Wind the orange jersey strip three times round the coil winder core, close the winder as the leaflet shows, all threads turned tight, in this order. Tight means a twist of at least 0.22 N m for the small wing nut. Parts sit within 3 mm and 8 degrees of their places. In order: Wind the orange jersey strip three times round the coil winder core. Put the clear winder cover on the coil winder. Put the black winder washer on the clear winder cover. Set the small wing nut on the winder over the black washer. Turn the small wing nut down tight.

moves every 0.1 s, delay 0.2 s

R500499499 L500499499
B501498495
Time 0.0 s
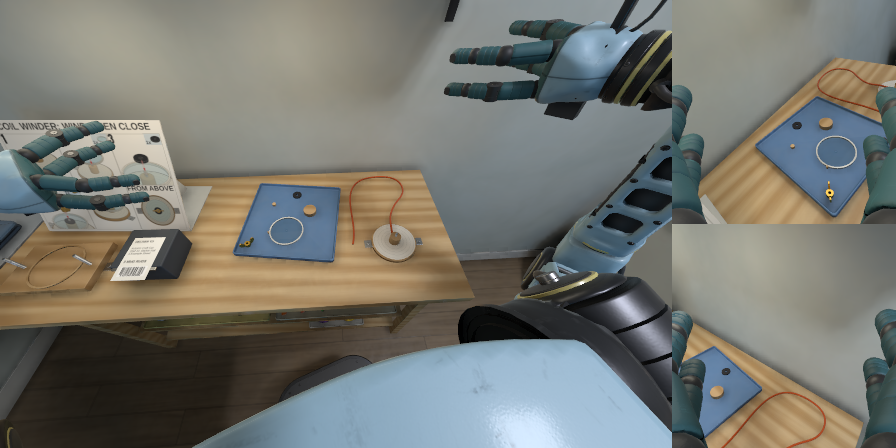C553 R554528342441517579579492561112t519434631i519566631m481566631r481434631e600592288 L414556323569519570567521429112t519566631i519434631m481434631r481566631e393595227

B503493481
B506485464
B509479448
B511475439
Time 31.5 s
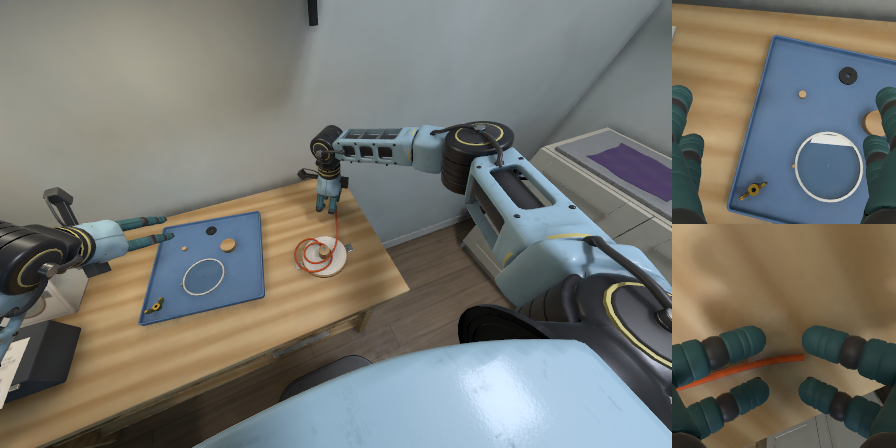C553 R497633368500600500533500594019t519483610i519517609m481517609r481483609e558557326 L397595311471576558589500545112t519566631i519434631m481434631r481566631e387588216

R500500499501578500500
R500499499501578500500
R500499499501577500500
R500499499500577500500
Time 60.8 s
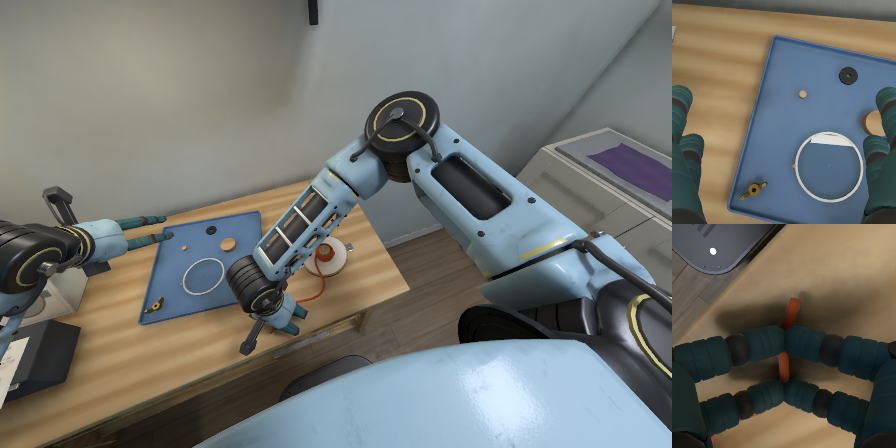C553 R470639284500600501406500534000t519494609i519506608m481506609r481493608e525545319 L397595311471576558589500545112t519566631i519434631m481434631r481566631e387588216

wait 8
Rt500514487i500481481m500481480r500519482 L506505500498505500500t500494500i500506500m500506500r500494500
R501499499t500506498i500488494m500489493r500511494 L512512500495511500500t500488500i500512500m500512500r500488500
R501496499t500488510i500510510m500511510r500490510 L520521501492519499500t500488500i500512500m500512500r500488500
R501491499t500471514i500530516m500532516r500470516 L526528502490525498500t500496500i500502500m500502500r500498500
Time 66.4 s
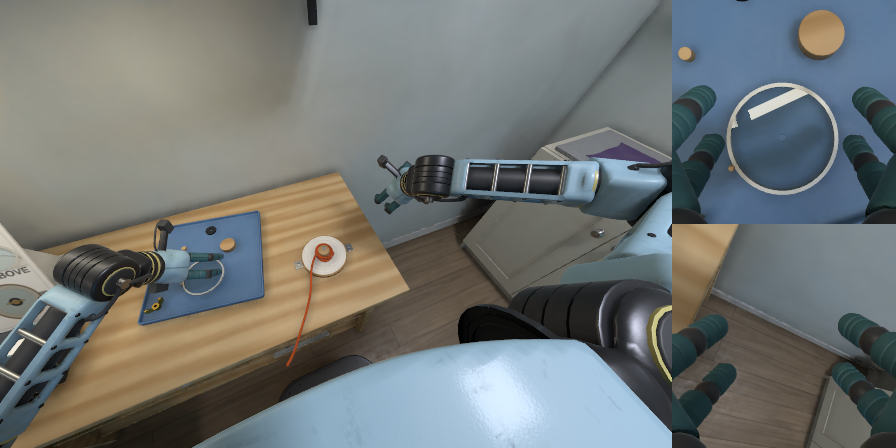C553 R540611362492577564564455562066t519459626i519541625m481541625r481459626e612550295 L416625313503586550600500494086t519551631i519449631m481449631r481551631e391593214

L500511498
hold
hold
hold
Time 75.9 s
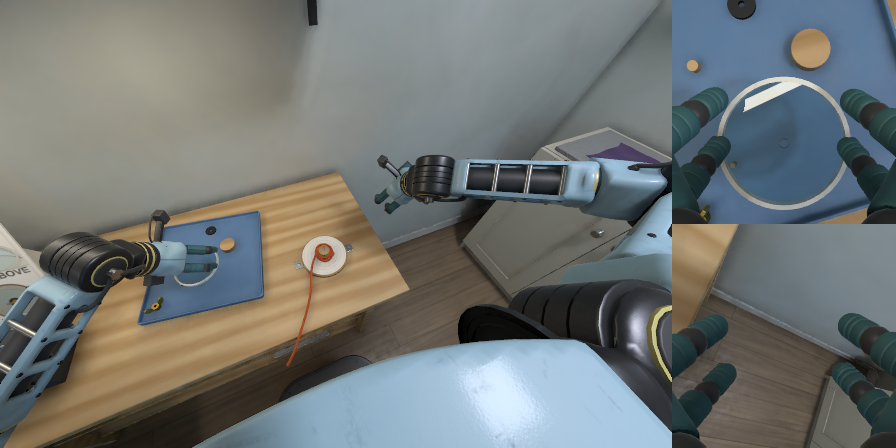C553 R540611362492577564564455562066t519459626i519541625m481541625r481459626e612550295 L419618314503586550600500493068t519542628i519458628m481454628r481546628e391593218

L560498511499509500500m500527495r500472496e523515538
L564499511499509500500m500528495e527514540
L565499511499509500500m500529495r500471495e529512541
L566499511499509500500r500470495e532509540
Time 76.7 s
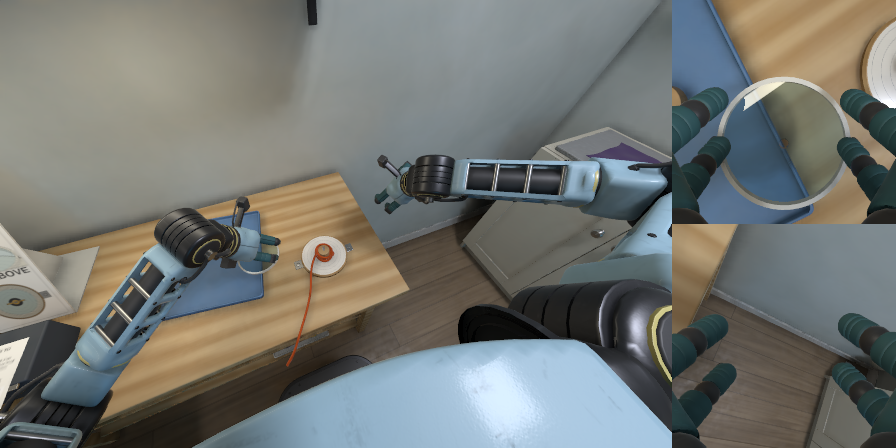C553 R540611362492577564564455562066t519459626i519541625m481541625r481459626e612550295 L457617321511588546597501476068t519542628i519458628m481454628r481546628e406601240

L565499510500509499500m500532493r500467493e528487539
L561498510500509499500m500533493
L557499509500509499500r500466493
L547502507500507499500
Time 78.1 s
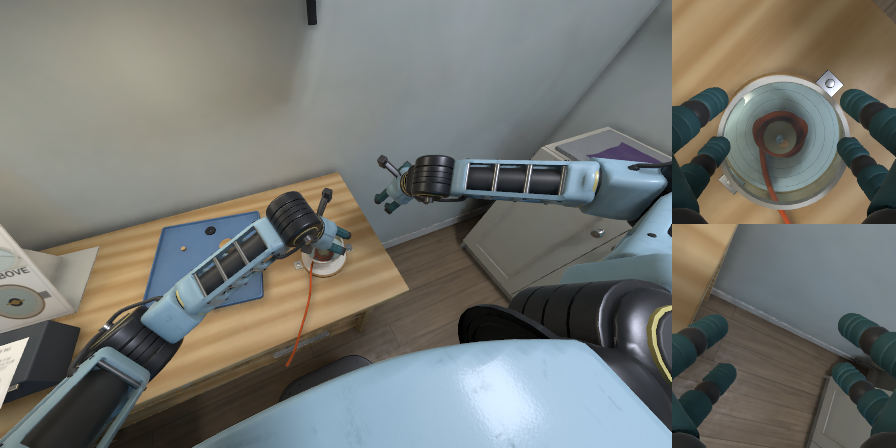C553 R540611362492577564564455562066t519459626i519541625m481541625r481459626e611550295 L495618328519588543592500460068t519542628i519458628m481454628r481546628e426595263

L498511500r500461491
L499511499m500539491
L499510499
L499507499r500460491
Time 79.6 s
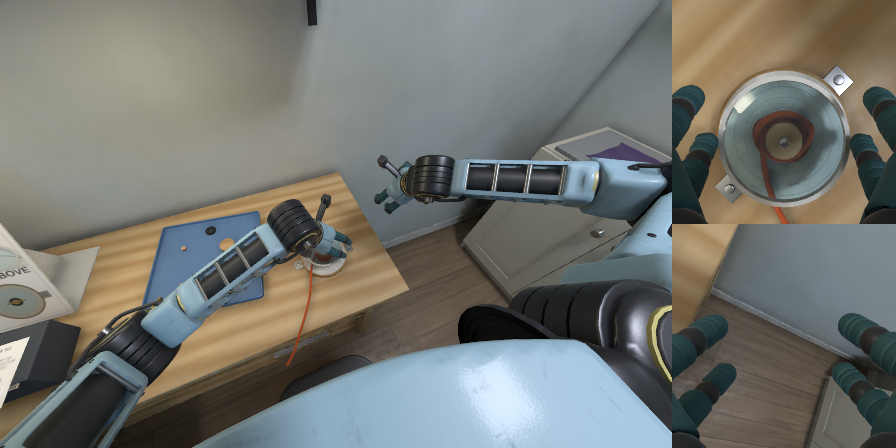C553 R540611362492577564564455562066t519459626i519541625m481541625r481459626e611550295 L494624329519588543592500460107t519561632i519438632m481438632r481562632e425597261

Lt500502500
hold
Lm500501500
L500495499t500488500i500512500m500513500r500487500
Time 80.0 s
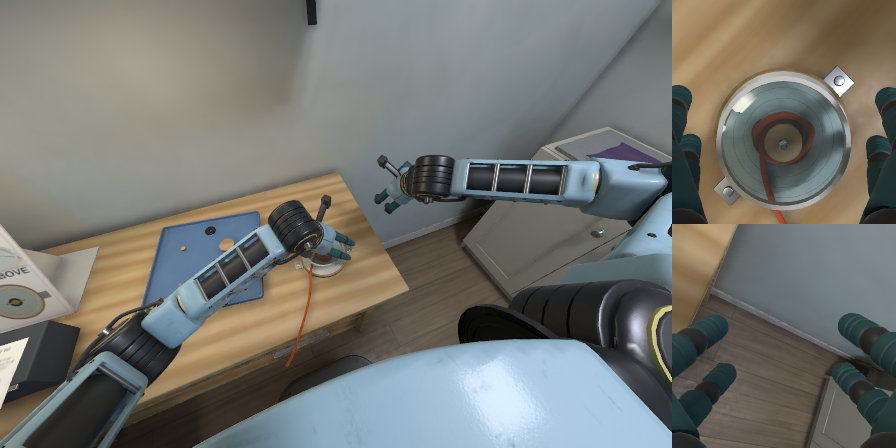C553 R540611362492577564564455562066t519459626i519541625m481541625r481459626e611550295 L494624328519588543592500460112t519566631i519434631m481433631r481567631e425597261

L500488499e503499502
L493482500t500490500i500511500m500511500r500489500
L482480501t500490499i500510499m500511499r500489499
L467484504496496500500t500489499i500510500m500511499r500489499
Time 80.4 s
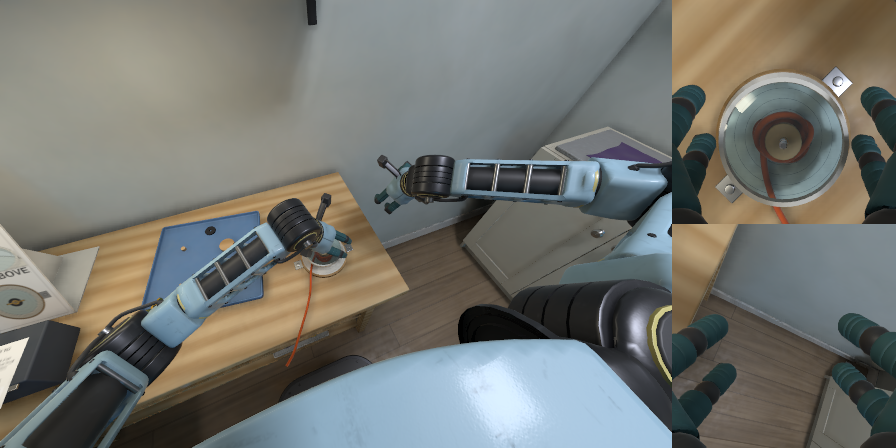C553 R540611362492577564564455562066t519459626i519541625m481541625r481459626e611550295 L494622328519588543592500460095t519555631i519444632m481444631r481556631e425597261

L451489507490488498500t500489494i500510496m500512493r500488493
L440494509485481498500t500486486i500511489m500514487r500486487
L433497510483478498500t500484483i500515484m500516483r500484483e484493498
L430499510483478499500t500488486i500515484m500513486r500487486e480488500
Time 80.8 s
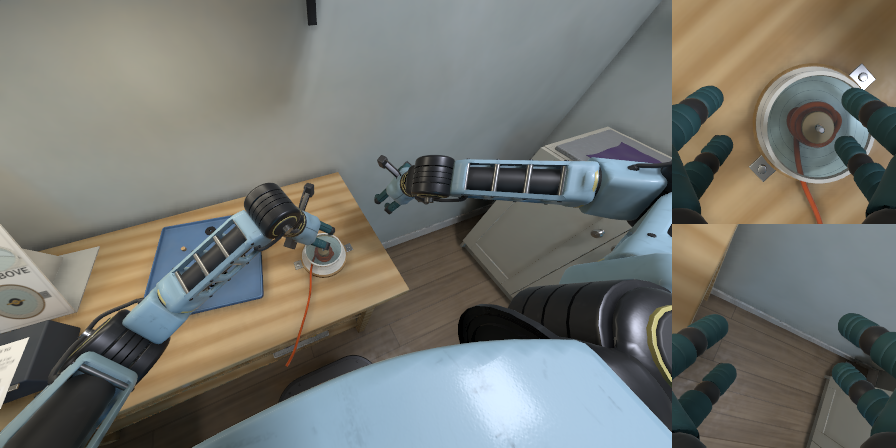C553 R540611362492577564564455562066t519459626i519541625m481541625r481459626e611550295 L483617330517590539594497466070t519542628i519456630m481458628r481542628e421595261

L428499510484478499500t500495494i500511488m500506493r500494493e476482501
L427499510485478500500t500498497i500505495m500503496r500497496
L427499511485478501500t500500499i500501499m500500499r500500499
L427499511486478502500t500495498i500507498m500507497r500492497
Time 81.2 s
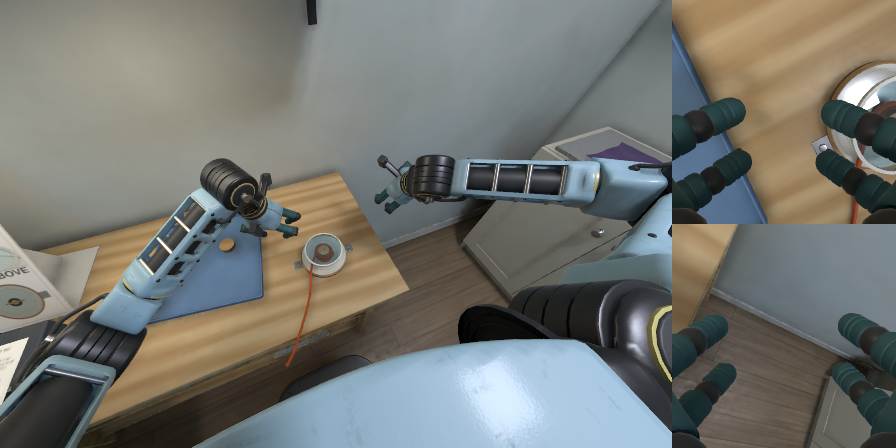C553 R540611362492577564564455562066t519459626i519541625m481541625r481459626e612550295 L461617333511596525599491491040t519528612i519472613m481472613r481528613e414591261

L427498511486478503500t500499499i500501498m500501498r500499498
L428500510487478504500t500495497i500508496m500508496r500492496
L429505509487479505500t500502500i500498499m500498500r500502500
L436515508490483504500t500502501
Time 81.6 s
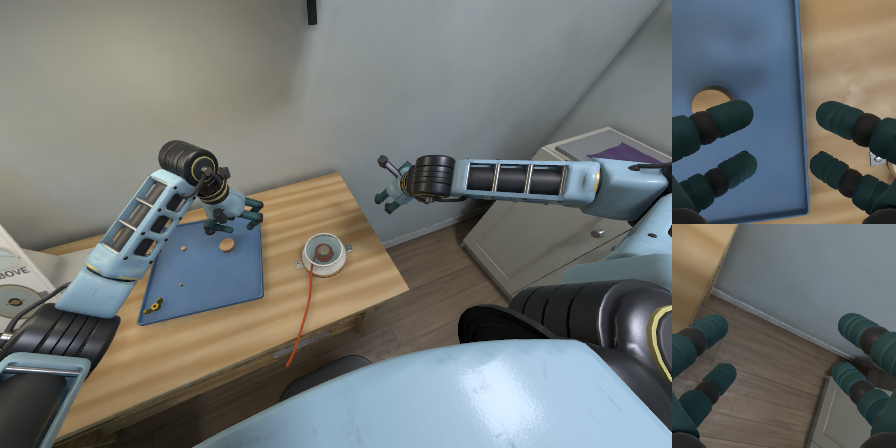C553 R540611362492577564564455562066t519459626i519541625m481541625r481459626e612550295 L438617337505599511598493517033t519525610i519475611m481475611r481525611e409585262

L445527507494489503500i500496501e501494505
L456534505
L467534503
L478527502
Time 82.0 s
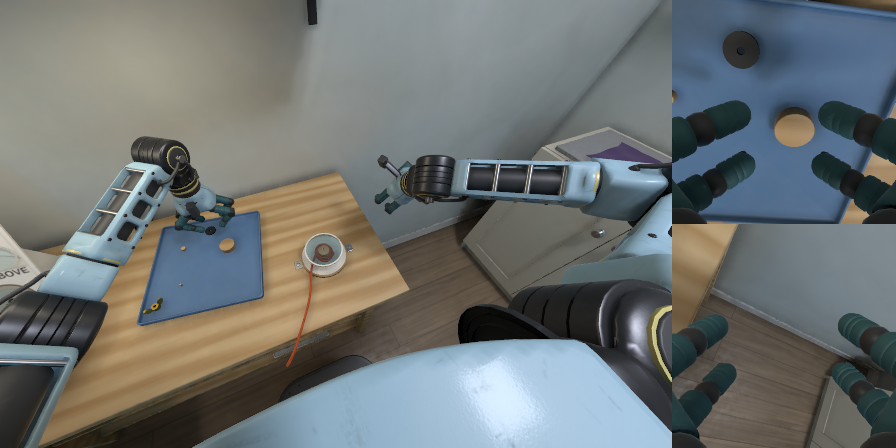C553 R540610362492577564564455562066t519459626i519541625m481541625r481459626e612550295 L418623340501600500594499534036t519526611i519474610m481474611r481526611e408579264

L488516501
L495508500
hold
hold
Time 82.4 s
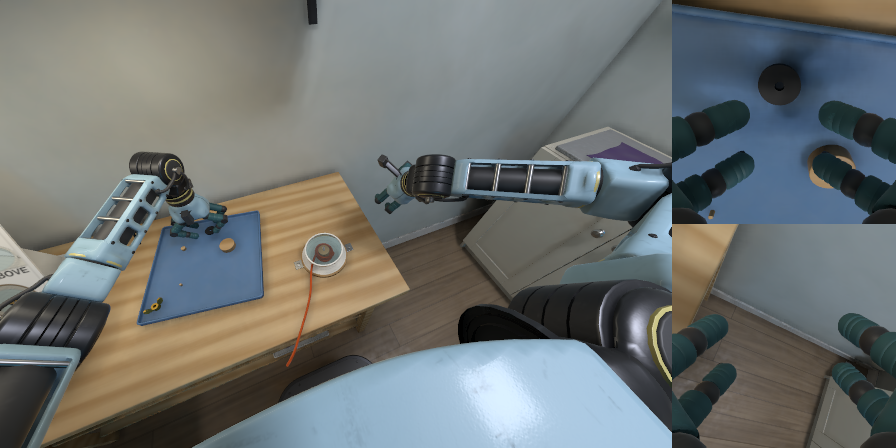C553 R540610362492577564564455562066t519459626i519541625m481541625r481459626e612550295 L410631341500600500594500535036t519526611i519474611m481474611r481526611e408580264

hold
L499505498
L499511498
L499515498
L499516498
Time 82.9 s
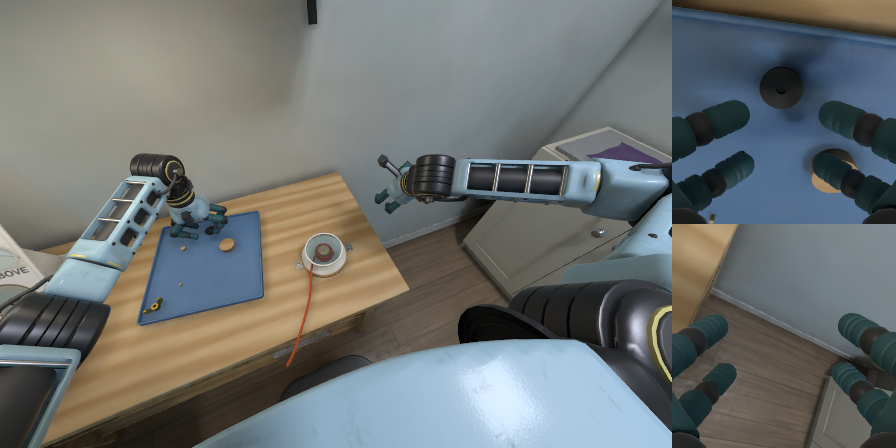C553 R540610362492577564564455562066t519459626i519541625m481541625r481459626e612550295 L410631341500600500594500535036t519526611i519474611m481474611r481526611e408580264

L499515498
L499512499
hold
hold
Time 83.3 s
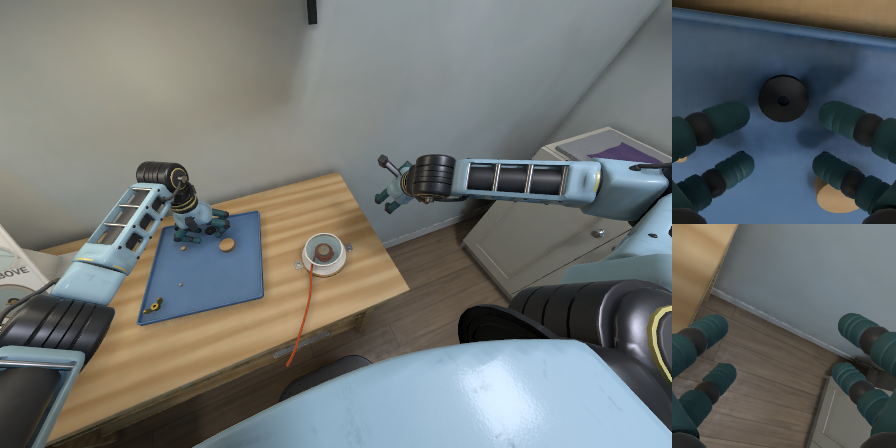C553 R540610362492577564564455562066t519459626i519541625m481541625r481459626e612550295 L410636341500600500594500535036t519526611i519474611m481474611r481526611e409582264

hold
hold
Lt500496498i500505498m500504498r500496498
Lt500496499i500503499m500503499r500497499
Lt500498499i500503498m500504498r500496498
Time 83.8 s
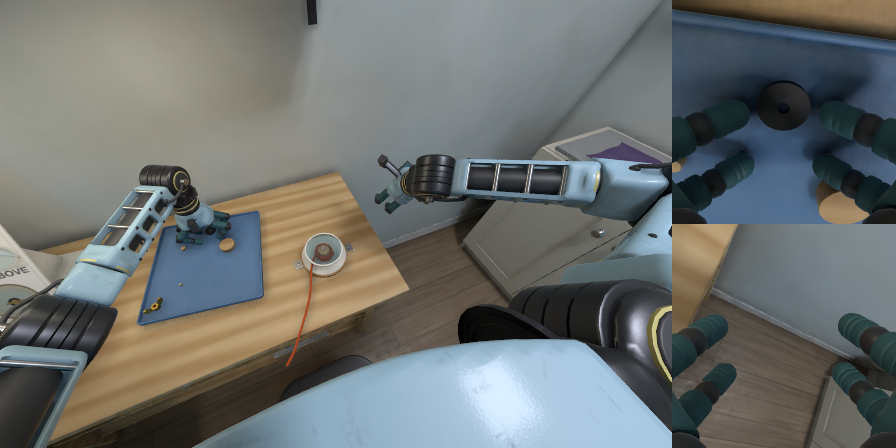C553 R540610362492577564564455562066t519459626i519541625m481541625r481459626e612550295 L410638341500600500594500535036t519526611i519474611m481474611r481526611e409582264

Lt500496497i500507496m500508496r500493496
Lt500495497i500508496m500509496r500492496
L500500499i500507497
Lt500497499i500505499m500504499r500495499
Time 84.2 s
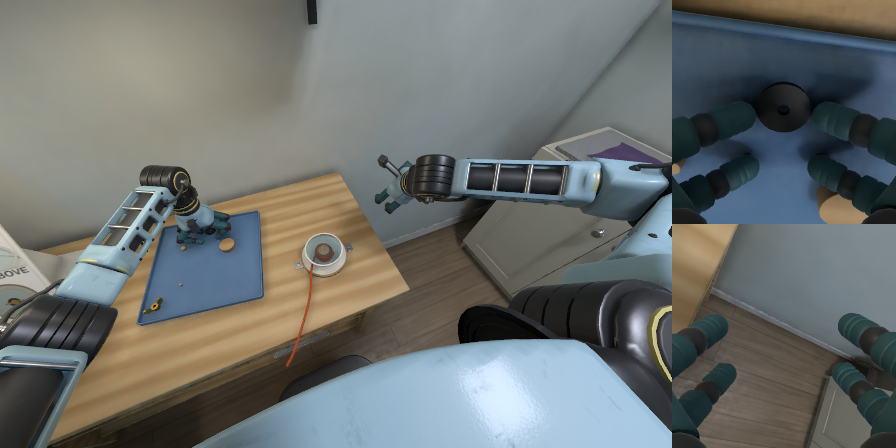C553 R540610362492577564564455562066t519459626i519541625m481541625r481459626e612550295 L410638341500600500594500535028t519522609i519478608m481478608r481522608e409582264

Lt500501502i500498503m500498503r500502503
Lt500500501i500500502m500499502r500501502
L500501498t500498500i500503500m500503500r500498500
Lt500496499i500505498m500505498r500495498
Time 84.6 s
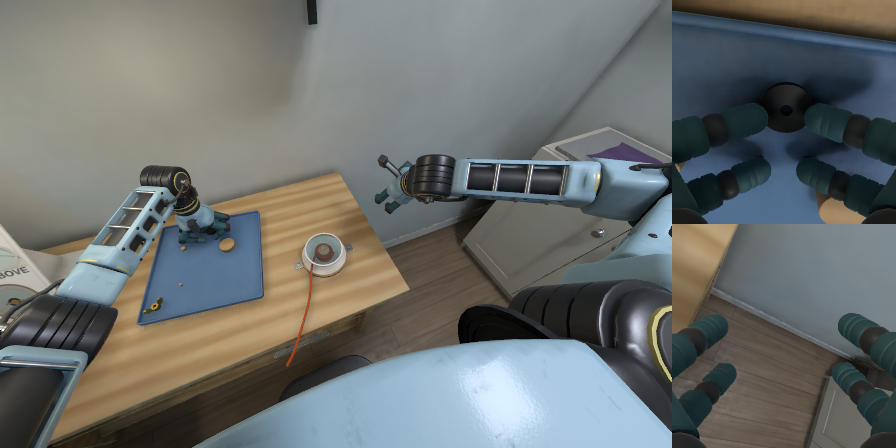C553 R540610362492577564564455562066t519459626i519541625m481541625r481459626e612550295 L410638341500600500594500535019t519518607i519483607m481484607r481516607e409582264

Lm500505498
Lt500496499i500506498r500496499
Li500506497m500502499
Li500507497
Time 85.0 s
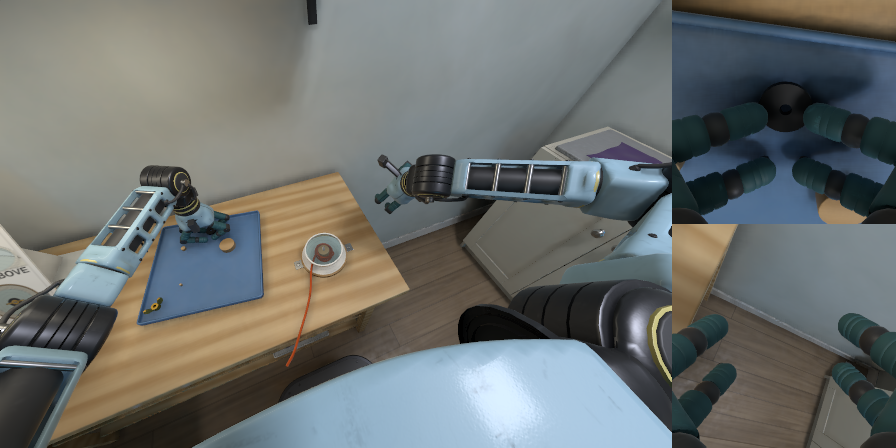C553 R540610362492577564564455562066t519459626i519541625m481541625r481459626e612550295 L410638341500600501594500535018t519518608i519484608m481488606r481512606e409582264

L499501498
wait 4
L499499498
L499495498
L499490498
L499485499t500495498i500506497m500501501
L500481499m500500501
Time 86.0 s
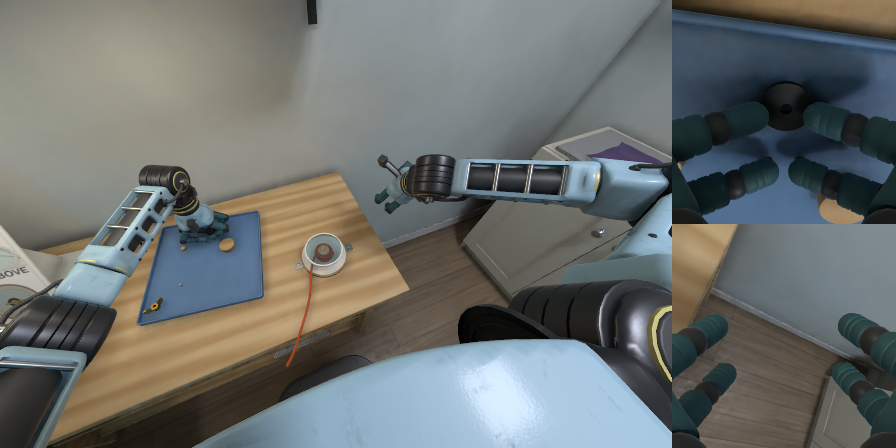C553 R540610362492577564564455562066t519459626i519541625m481541625r481459626e612550295 L410638341500600500594500535018t519518609i519484608m481489605r481511606e409582263

L500481499t500496498r500501501
L500485499i500505497m500499501
Lt500498499i500504498m500498502r500502502
Li500503498m500497501r500503501
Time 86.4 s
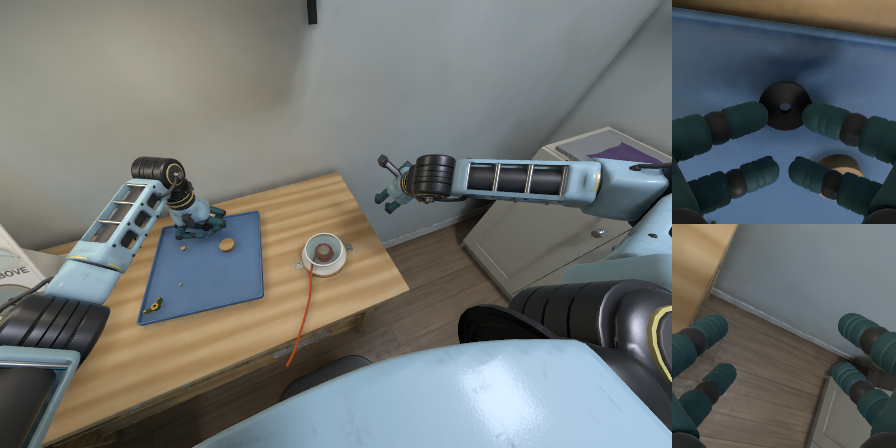C553 R540610362492577564564455562066t519459626i519541625m481541625r481459626e612550295 L410632341500600501594500535018t519517609i519484609m481490606r481511606e408580264

Lm500497501r500503501
Lt500499500i500502499
Lt500498499i500503498
L502495498t500497498i500505497m500502499r500498499
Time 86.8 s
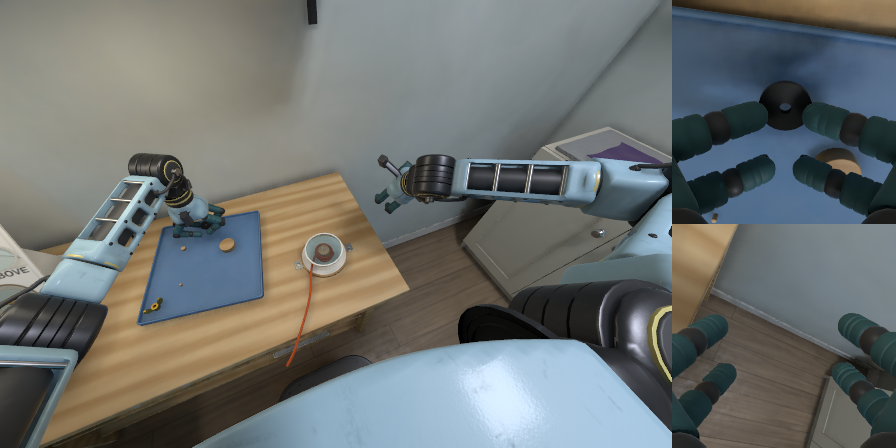C553 R540610362492577564564455562066t519459626i519541625m481541625r481459626e612550295 L410631341500600500594500535018t519517609i519484609m481487608r481514608e407580264

L507487497
L519482494
L535482490
L550487486
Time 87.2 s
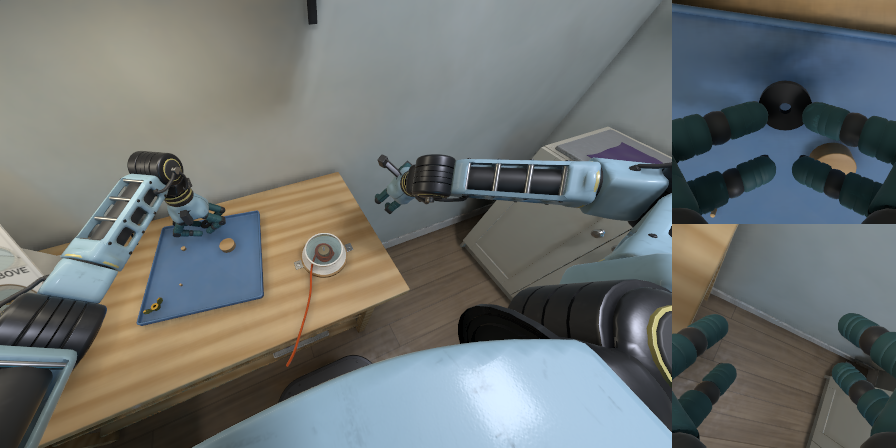C553 R540610362492577564564455562066t519459626i519541625m481541625r481459626e612550295 L411629340500600500594500535018t519517609i519484609m481488607r481513607e407580264

L562493484
L568497482t500497499i500504498m500499501r500501501
L571499482t500498499e515507505
L573499481e514501508
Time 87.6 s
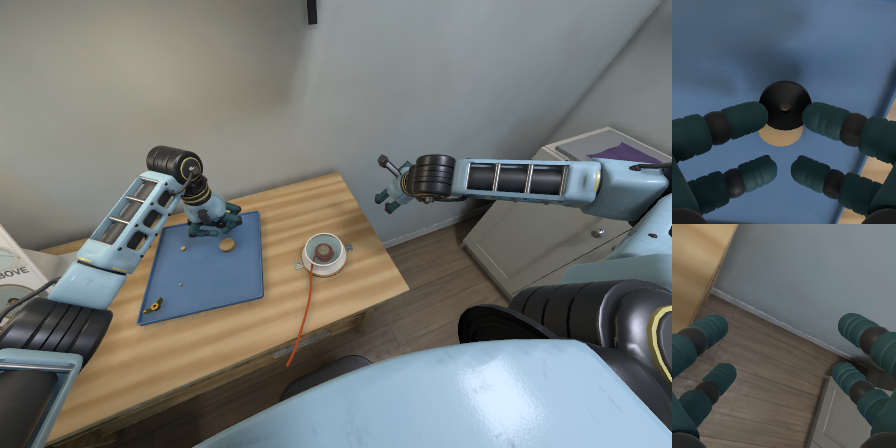C553 R540610362492577564564455562066t519459626i519541625m481541625r481459626e612550295 L427625337499600501594500535018t519517609i519484609m481488607r481512607e408582263

L573499481e517499511
L573499481i500503498m500499500r500501500e519496514
L573500481e524498515
L572500481e529499515
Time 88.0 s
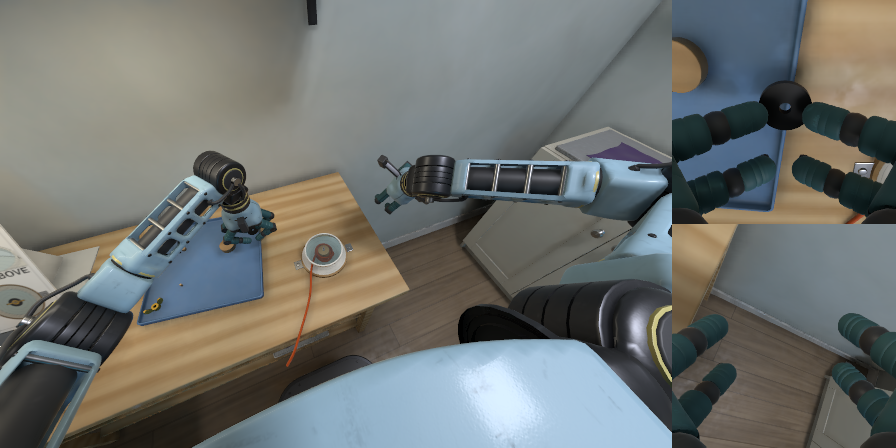C553 R540611362492577564564455562066t519459626i519541625m481541625r481459626e612550295 L450625331499600501594501535018t519517609i519484609m481487608r481513608e412584265

L572500481e531495517
L570499481i500504498m500501500r500499500e534495516
L567499482t500497499
L559501484i500505497m500501499
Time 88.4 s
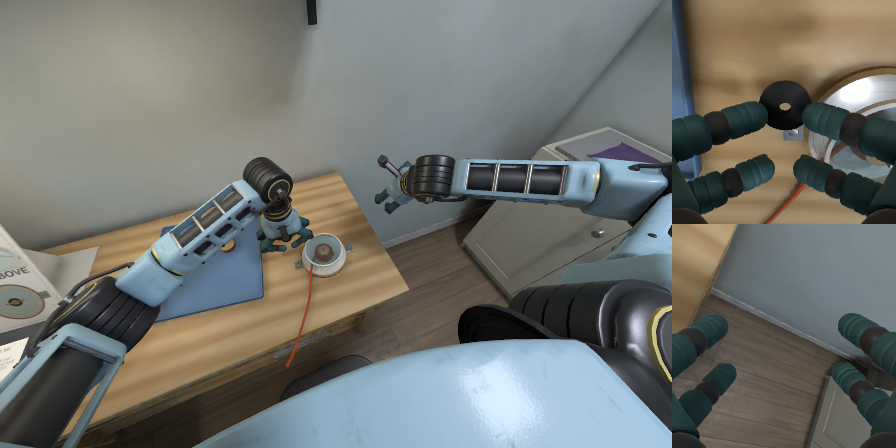C553 R540611362492577564564455562066t519459626i519541625m481541625r481459626e612550295 L473625326499600500594501535018t519517609i519484609m481487608r481514608e420583270

L547504487t500498499i500504498
L532505490m500499500
L517503494i500503498m500499501r500501500
hold
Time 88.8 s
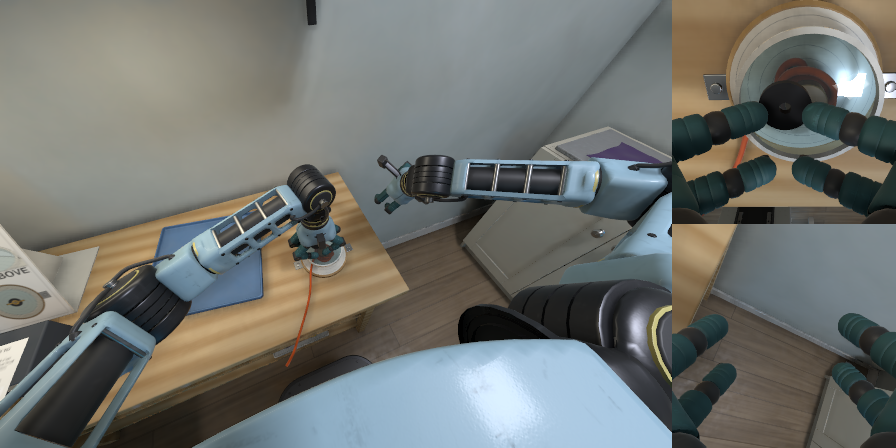C553 R540611362492577564564455562066t519459626i519541625m481541625r481459626e611550295 L491626321499600500594501535018t519517609i519484609m481488607r481513608e431582274

L502500498t500499499i500502499m500499501r500502501
hold
Li500503498
L500500499t500498499i500504498m500501500r500499500
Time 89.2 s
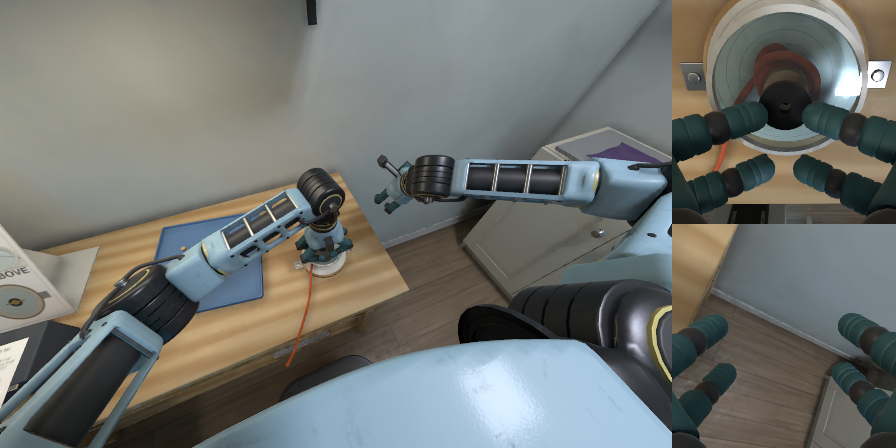C553 R540611362492577564564455562066t519459626i519541625m481541625r481459626e611550295 L494626320500600500594500535018t519517609i519484609m481487608r481514608e434583274

L500503499
L500507500
L500509500
L500508499
hold
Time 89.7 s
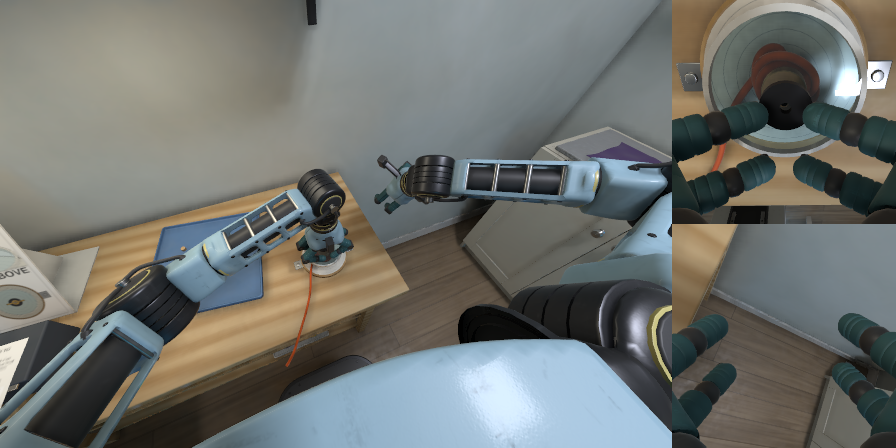C553 R540611362492577564564455562066t519459626i519541625m481541625r481459626e611550295 L494627321500600500594500535018t519517609i519484609m481487608r481514608e434583274

hold
L500500499i500503498m500499500
L500500499t500499500r500501500
hold
